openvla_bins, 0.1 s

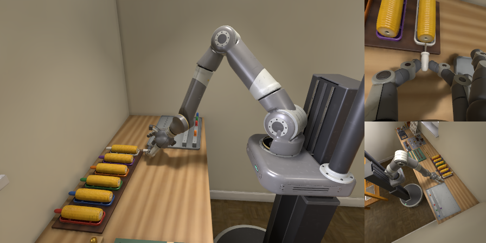R -179 155 1102, -66 55 50, 11 -59 80, 12, tips 0 -20 175, 30 98 175, 0 15 177, -30 98 175. Base. Camera 660, 1 -90 -43

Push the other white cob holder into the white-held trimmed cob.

125 127 128 129 130 129 0 128 128 128 128 128 128 128 128 128 128 128 128 128 128 128
